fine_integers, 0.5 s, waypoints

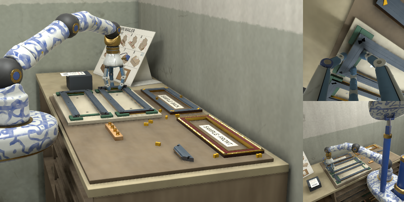R 533 421 58, 0 1 -100, -1 -100 -1, 40, tips 0 -27 152, 24 14 152, -25 14 152. Base. Camera 27 -1766 554, 29 92 -25, 95 -30 0
53262,42082,5795,-31346,121,-48,4006,0,-2740,15207,2434,1402,15169,-2481,1424,15165,0,0,0

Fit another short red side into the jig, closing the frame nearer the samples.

53219,42169,5269,-31349,120,-44,2522,0,-2291,15107,2283,1052,15118,-2421,1070,15109,9,10,2
